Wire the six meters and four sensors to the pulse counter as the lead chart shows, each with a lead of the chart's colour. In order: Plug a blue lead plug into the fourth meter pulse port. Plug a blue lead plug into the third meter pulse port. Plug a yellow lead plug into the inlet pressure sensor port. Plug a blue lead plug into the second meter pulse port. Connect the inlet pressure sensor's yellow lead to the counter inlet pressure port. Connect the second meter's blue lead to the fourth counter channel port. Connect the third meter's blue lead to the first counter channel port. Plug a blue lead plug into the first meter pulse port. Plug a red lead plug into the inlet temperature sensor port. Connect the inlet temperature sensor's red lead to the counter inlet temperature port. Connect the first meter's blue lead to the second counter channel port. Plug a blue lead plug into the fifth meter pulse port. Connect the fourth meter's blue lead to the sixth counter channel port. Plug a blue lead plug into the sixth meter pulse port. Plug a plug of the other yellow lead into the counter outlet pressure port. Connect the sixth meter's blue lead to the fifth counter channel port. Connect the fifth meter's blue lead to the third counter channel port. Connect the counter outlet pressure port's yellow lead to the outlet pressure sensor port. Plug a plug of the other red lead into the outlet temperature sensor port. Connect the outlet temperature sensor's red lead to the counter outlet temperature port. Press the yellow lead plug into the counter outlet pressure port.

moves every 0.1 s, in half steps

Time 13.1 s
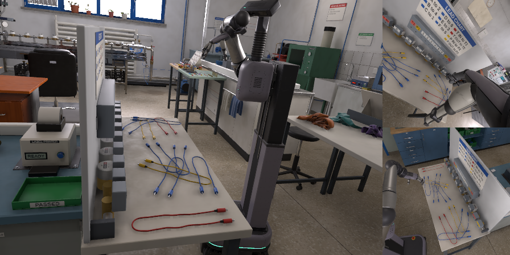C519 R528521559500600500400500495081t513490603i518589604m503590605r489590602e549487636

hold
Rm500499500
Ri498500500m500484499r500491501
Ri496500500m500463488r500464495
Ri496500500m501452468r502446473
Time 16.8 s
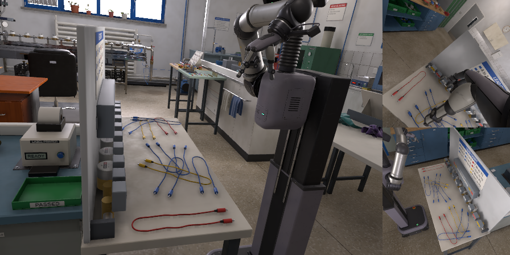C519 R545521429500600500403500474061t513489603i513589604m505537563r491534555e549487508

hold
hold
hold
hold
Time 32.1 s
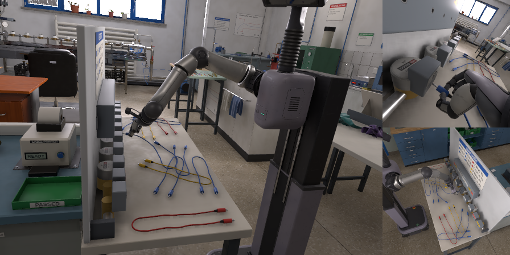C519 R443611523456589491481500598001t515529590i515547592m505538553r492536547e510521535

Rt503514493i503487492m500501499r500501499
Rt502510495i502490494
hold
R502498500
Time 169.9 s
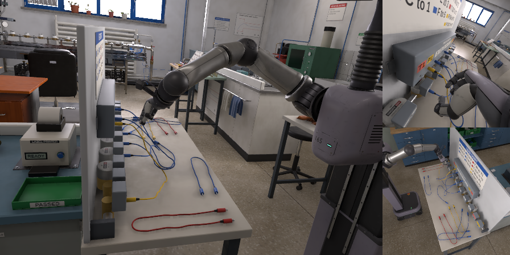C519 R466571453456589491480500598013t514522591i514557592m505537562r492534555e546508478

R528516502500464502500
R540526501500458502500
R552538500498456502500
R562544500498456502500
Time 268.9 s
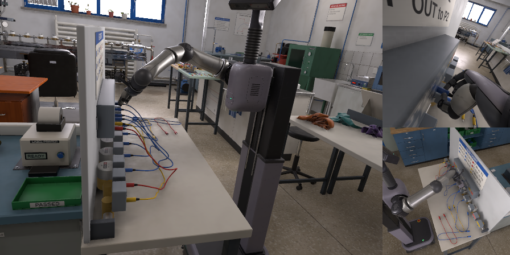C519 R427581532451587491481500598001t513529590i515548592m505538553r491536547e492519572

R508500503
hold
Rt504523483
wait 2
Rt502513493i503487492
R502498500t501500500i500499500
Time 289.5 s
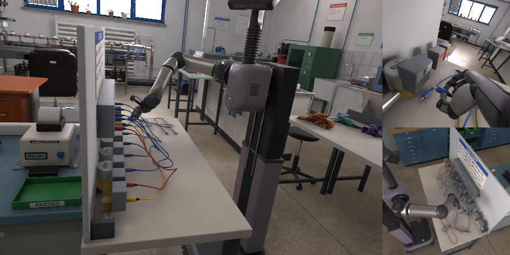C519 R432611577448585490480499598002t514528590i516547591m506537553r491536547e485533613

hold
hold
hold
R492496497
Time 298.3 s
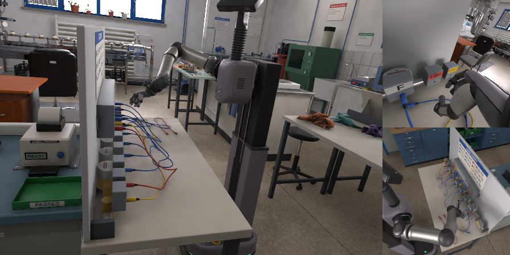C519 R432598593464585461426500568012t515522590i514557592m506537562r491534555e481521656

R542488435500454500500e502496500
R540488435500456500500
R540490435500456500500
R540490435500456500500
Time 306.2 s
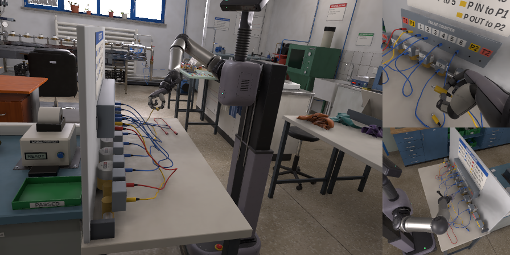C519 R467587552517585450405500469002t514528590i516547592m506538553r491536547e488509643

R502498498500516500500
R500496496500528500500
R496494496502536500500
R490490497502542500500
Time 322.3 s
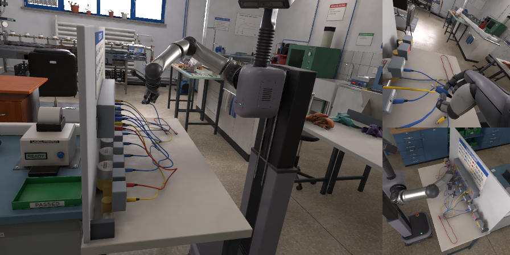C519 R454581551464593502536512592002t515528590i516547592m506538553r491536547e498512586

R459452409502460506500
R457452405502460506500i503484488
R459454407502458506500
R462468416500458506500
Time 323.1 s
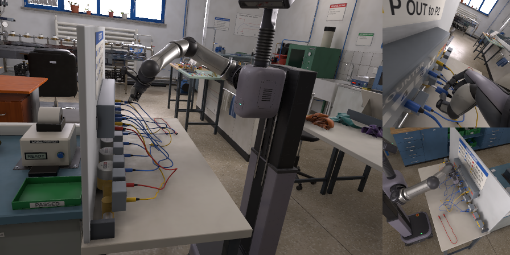C519 R440575524461591486487510599002t515528590i516547592m506538553r491536547e497513569

R492536495
R498518498500496502500
R502508498
R502502500500500502500
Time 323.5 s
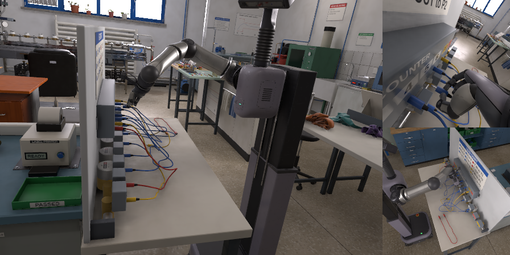C519 R439580524461590483482510598002t515528590i516547592m506538553r491536547e496515569

R502500500
hold
hold
R494496498498498504500
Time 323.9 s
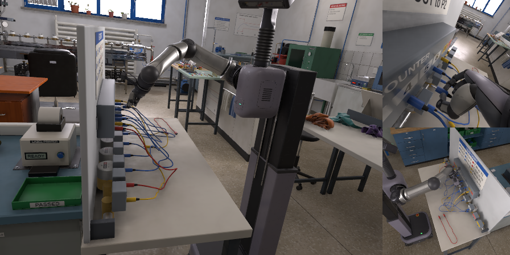C519 R439581524460590483482511598002t515528590i516547592m506538553r491536547e496515569

R484496499498496506500
R478496500498496506500
R478498496
R481498493500498502500
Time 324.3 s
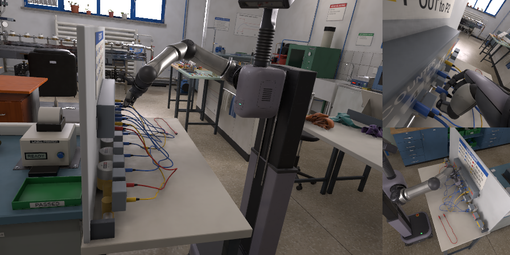C519 R434580523458589481480511597002t515528590i516547592m506538553r491536547e496515569

R483500493
hold
hold
hold
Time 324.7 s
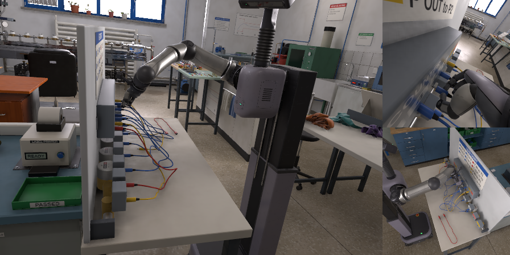C519 R433580523458589481479511597002t514528590i516547592m506538553r491536547e495517567

R498498496
hold
hold
R494498494t503519489i504482485
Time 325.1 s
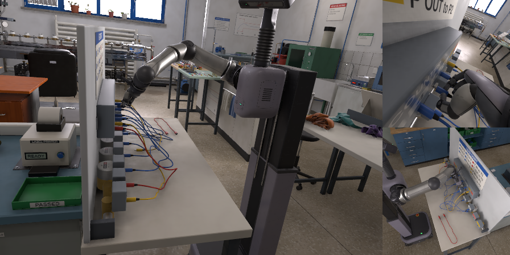C519 R433580523458589481479511597002t514528590i516547592m506538553r491536547e495517567

R491498493t504522486i505479482
R487498491i506479481
R485498491t505524484i506477480
R483498491t505524485
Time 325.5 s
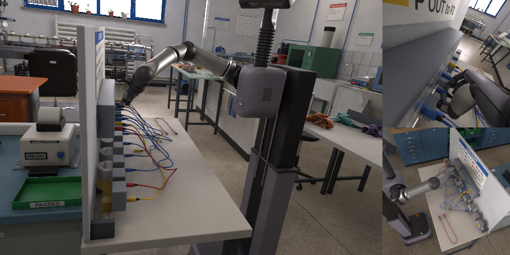C519 R432580523458589482480511597002t514528590i515547592m506538553r491536547e495517566

R481498489
R479500489
R479500489
hold
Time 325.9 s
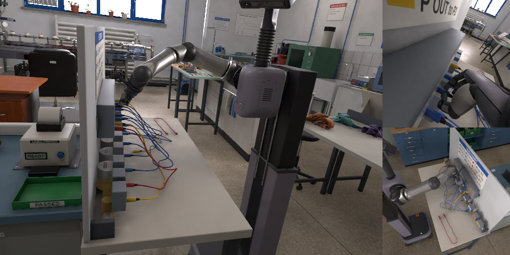C519 R430580522458589482480511597001t512529590i515548593m506538553r491536547e495519564

R489498493t506523484i506476480
R496498496
R502498500
R506498502
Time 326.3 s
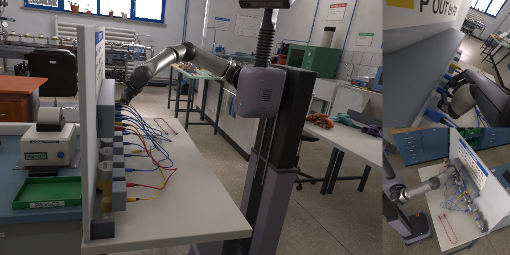C519 R430580522458589481479511597001t513529590i515548593m506538553r491536547e495518565

R510498503
hold
Rt504520486i505480483
Rt503520487i505480485
Rt503522485i505479482
Rt504524483i506477480
Rt503519488i505481486
Rt501507496i502493496
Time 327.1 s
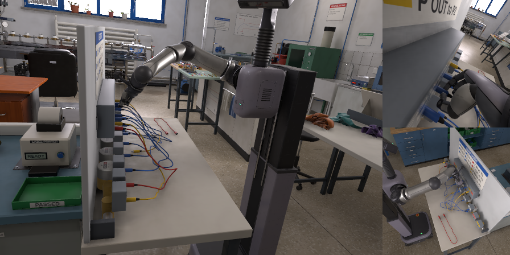C519 R430581522458589481479511597001t514529591i515547593m506538553r491536547e495517566

R504498500t500499500i500501500
Rt500498500i500502500
R502496500t500496500i499504500
R508488501t500496500i499504500
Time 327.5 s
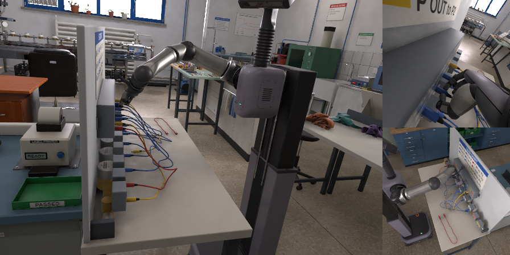C519 R431580523458589481479511597005t514526591i515549593m506538553r491536547e495517566

R520474505t499492500i498509499m500499504r500499504
R543448511500504500500t500496500i499507499m500499506r500497505
R565430517502506500500m500499507r500498505
R580446524504514498500t501501499i500501499m499500505r500499505
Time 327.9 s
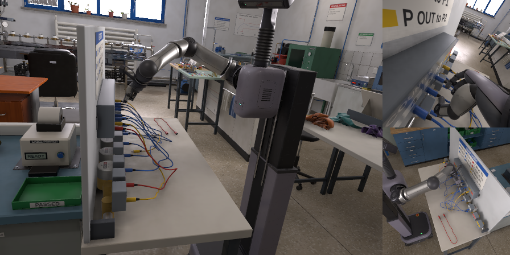C519 R437573524458589482481511598014t514521591i514557592m506536558r491534551e497511570

R586480532504522498500m499500504
R589526538506530496500r500500503
R587560544506532496500
R588580548506534496500
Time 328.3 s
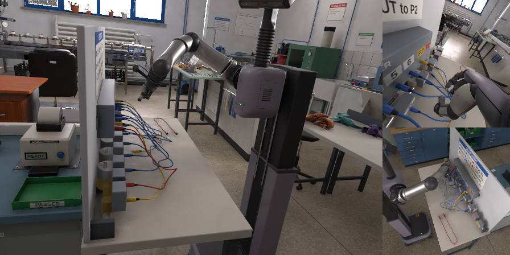C519 R452575531457590491496508600013t515522590i514557592m505536562r491534555e499508575

R590588550506534494500
R590588548506532494500
R590588548506532494500
R590588548506532494500e482542507
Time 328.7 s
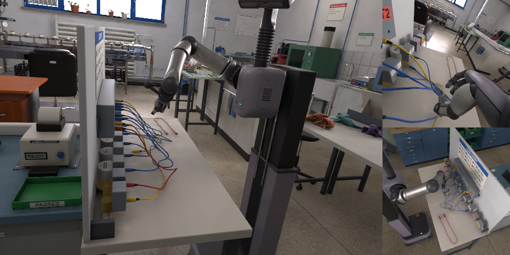C519 R468591540459591502516505599013t515522590i514557592m505536562r491534555e497512576

R590588548506532494500
R587586546504532494500
R583582544504532494500
R569572537504528494500
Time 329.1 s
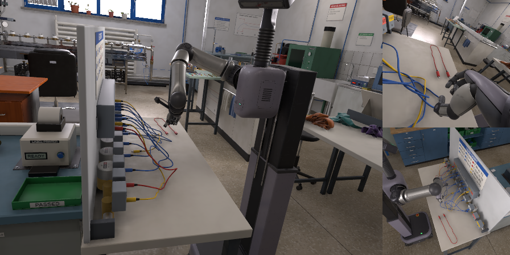C519 R483606549464592512536502593013t515522590i514557592m505536562r491534555e494521577

R550560527502522496500
R527544514
R512530505500506498500
R504516500
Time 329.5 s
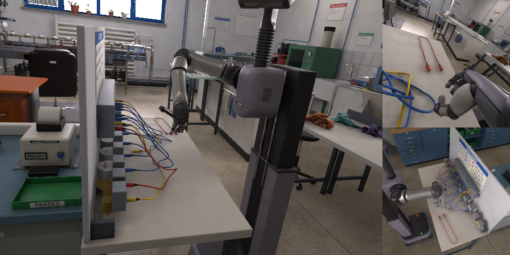C519 R490615553467593517545500589013t515522590i514557592m505536562r491534555e492526577

hold
hold
hold
R490508505t500502500i500497500
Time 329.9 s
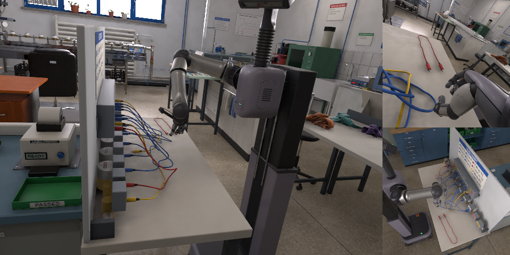C519 R490617553467593517545500589013t515522590i514557592m505536562r491534555e492527576

R479520510500500502500i501498499
R471532516i500498500
R469536516t500502499i500498499
R475536514t500501500i500499500
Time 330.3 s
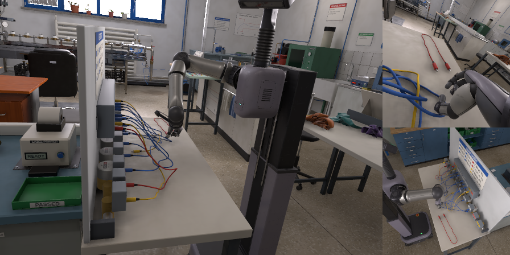C519 R485621555467593517545500589010t515524590i515555591m505536562r491534555e491530577

R484534507t500501500i501498500
R492526505t500501501i500497501
R498518500t500504501i500496501
Ri500495500
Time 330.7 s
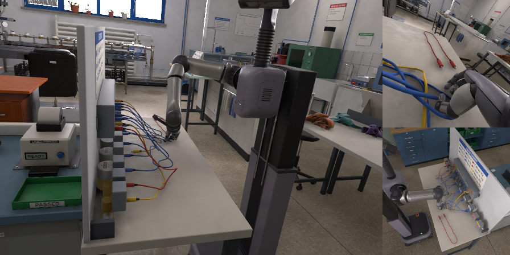C519 R483627557467593517545500589007t515525591i515553592m505536562r491534555e491533576

Ri501495500
Rt500502500i501495500
R502502500i500495500
Rt499497500i500495500
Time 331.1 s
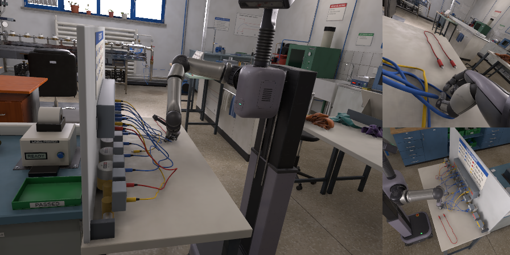C519 R483627556467593517545500589000t515529591i516546592m505536562r491534555e491534576

Ri500495499
R500498500i501495499
R502496498i501495499
R508494493i501496499
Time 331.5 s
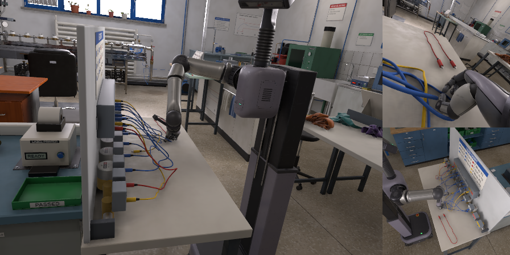C519 R483627557467593517545500589000t514526590i517541591m505536562r491534555e491534576

R519494491502502500500t500503499i500499499
R541494481t501508497i501496497m500500498r500500498
R560494474500504500500t501511496i501494496m501500497
R572494465500506500500t501509497i501494496r500500497
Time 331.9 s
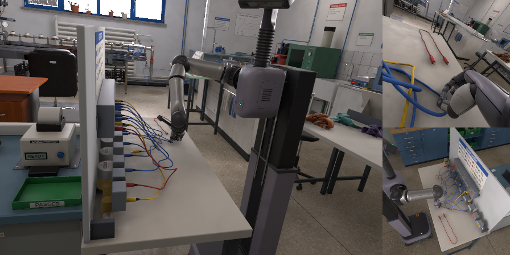C519 R490626553467593518547500588000t515530589i517539590m505536560r491534554e491534574

R575494461500508500500i501494496m500500497
R573496455500510500500t501508497m500500497r500500498
R571496453500510500500i502493496r500500498
R566496445500512500500i501493495m500500497r500500498e503522458
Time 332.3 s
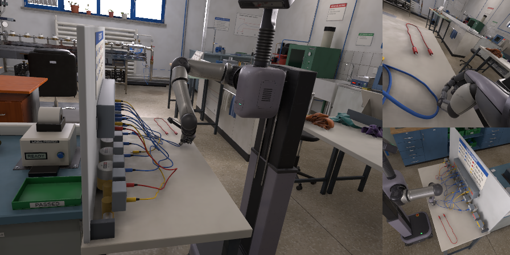C519 R502625546468593519551500586000t515531590i517539590m505536557r491534552e491535567

R560496440500514500500r500500498
R549498432500518500500m500500497r500500498
R539500431500518498500r500501498
R528500444500514498500t501506498i501497498m500500498r500501498
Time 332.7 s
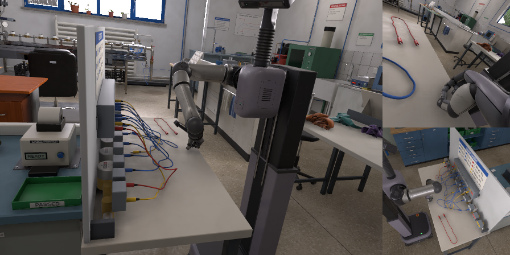C519 R512625534470593523560500580000t515531590i517539590m505536554r491535549e493540558

R519498463500510500500t500502500i500501500m500501499r500501498
R511500481m500501501r500501500
Rt500501499m500501502r500500501
Rm500500503r500500502
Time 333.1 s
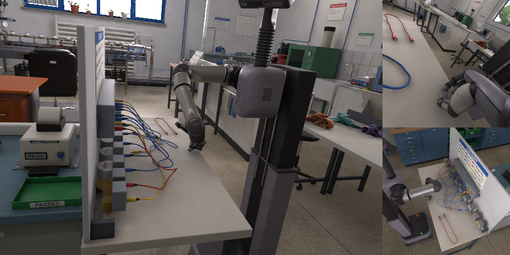C519 R513625530471593524563500578000t514532590i517541591m505537554r491535548e494542554

Rr500499502
Rm500500502
Rm500500501
Rm500500501r500500501
R500498500
hold
R500500500
R500500500
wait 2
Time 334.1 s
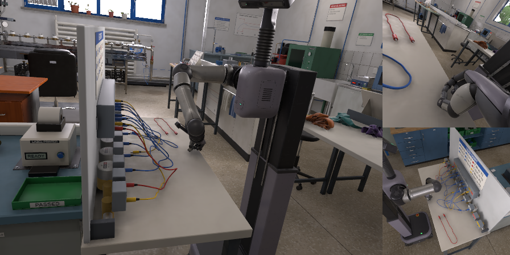C519 R513625530471593524563500578000t514531590i517541591m505537557r491535551e493542554

R502490500i500500499m500500501
R500478500t500497501i499506501m500500503r500499502
R496458500500494500500t500492501i499513501m500500504r500499504
R490442503500486500500t500491502i498514501m500500504r500499504
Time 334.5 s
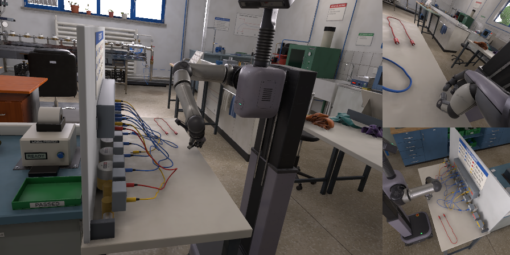C519 R513621531470593523561500579003t514527590i516549592m505537560r492534553e493539555

R472442506500474500500t500493501m500500503r500500503
R450456507500466500500t500496500
R429476511500460500500i499502500
R417494512500458500500
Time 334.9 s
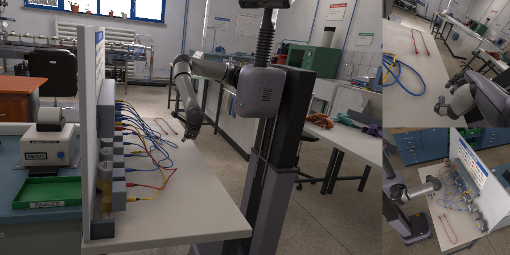C519 R505614532467593517546500589012t514522591i515556592m505537562r492534555e493532558

R419508512500458500500
R430518509500458500500
R452536505500460500500
R474550504500466500500
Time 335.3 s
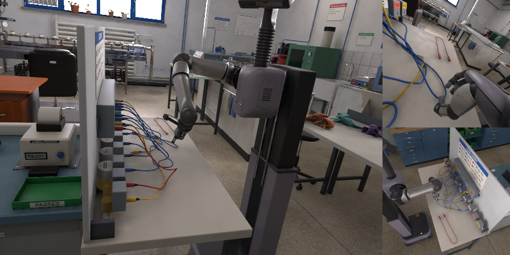C519 R491618533464593507519500598013t514522591i514557592m505537562r492534555e493531561

R490548501500478502500
R498536500
R502526500500496500500
R502522500t500504500i500496500
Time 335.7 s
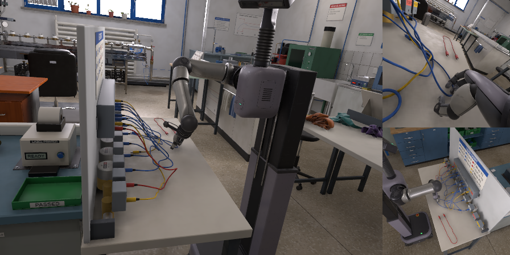C519 R490625533463593504512500599013t514522591i514557592m505537562r492534555e493535559

R502518500t500505500i501495500
R502512500i501495500
Ri501495500
Ri500495500
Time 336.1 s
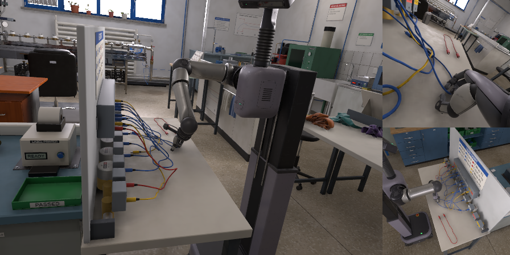C519 R490627533464593504512500599005t515526591i515551592m505537562r492534555e493536558

Rt500501500i500495500
Rt500502500i500495500
Rt500503500i501495500
R502500500t500504500i501495499
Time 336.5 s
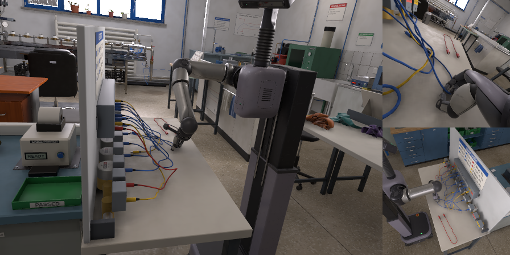C519 R490627533464593504512500599000t515529591i516545592m505537562r492534555e493536558

R508500501t500504500
R521498507t500504500
R543496515t499504500i500496499e498504506
R566496519t499504500
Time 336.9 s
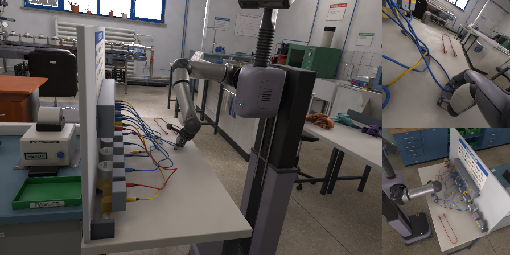C519 R494627535464593504512500599000t515532591i516542591m505537562r492534555e493536558

R579496514500498500500t500505500
R584496502500496500500
R581496476500494500500t501506499
R573496453500494500500t501506498
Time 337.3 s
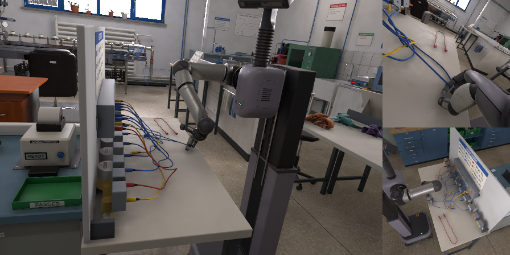C519 R508626534463593503509500600000t514534592i516542592m505537562r492534555e493538555

R559498434500494500500t501507498
R551498424500494500500t501503498i501497498
R538498435t501506496i501494496m500500499r500500499
R519498455t502509494i502491494m500500497r500500497
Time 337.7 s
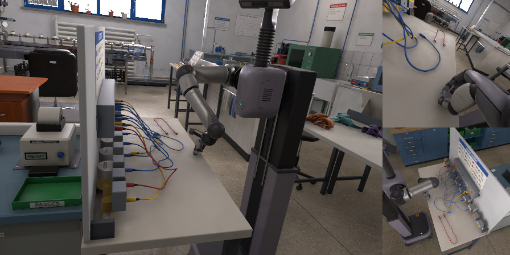C519 R516626523463593502506500600000t514535592i516543592m506537562r492534555e497541544

R505500480500498500500t502510493i502490493
R501500492t501507496i501494496m500500497
Rt501503498i501498498m500500497r500500498
Rt500502498i500499498r500500498
